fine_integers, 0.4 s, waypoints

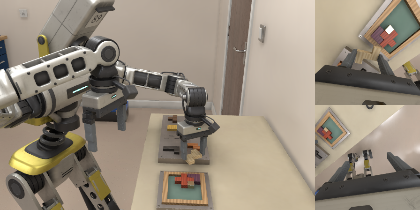R 370 -201 273, 0 0 -100, 0 -100 0, 110. L 480 123 77, 0 0 -100, -62 -78 0, 62. Base. Camera 779 -732 620, -42 83 -37, 89 46 0
37038,-20070,27311,31410,-15,-5,11000,47972,12266,7675,29665,-10320,15,6168,0,0,0

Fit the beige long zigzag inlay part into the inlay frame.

37039,-20075,27294,31419,-14,-9,11000,50711,4224,7531,27287,-15560,90,5257,-8,-3,0
